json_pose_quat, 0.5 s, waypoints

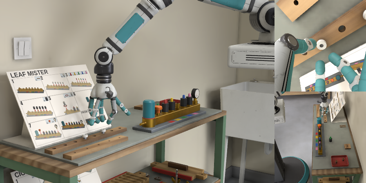R 620 309 78, 0 0 -100, 98 -19 0, 31, tips 0 -24 147, 112 -36 130, 14 19 147, -14 19 146, -111 -36 131. Camera -163 1670 441, 42 -89 -16, -90 -43 1
{"arm": {"position": [0.620, 0.309, 0.078], "rotation": [0.001, 0.771, 0.637, -0.001], "gripper": 0.031, "thumb": [0.000, -0.024, 0.147], "index": [0.112, -0.036, 0.130], "middle": [0.014, 0.019, 0.147], "ring": [-0.014, 0.019, 0.146], "little": [-0.111, -0.036, 0.131]}}

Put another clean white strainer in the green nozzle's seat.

{"arm": {"position": [0.624, 0.309, 0.043], "index": [0.114, -0.037, 0.128], "ring": [-0.013, 0.018, 0.147], "little": [-0.114, -0.037, 0.128]}}
